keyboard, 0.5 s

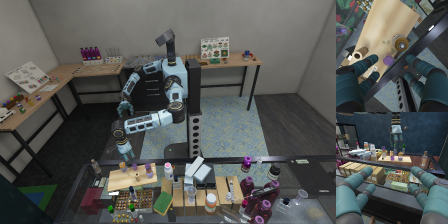R -386 743 1037, 27 10 -96, -96 -2 -27, 67, tips 19 -42 131, 19 41 131, -19 41 131, -19 -41 131. L -298 761 623, -3 100 0, -63 -2 78, 48, tips 19 32 131, 19 -32 131, -19 -32 131, -19 32 131. Base. Camera 1786, -5 59 81, 100 8 0

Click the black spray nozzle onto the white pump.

R> x1 L> d98 f21 w22 q18 l1
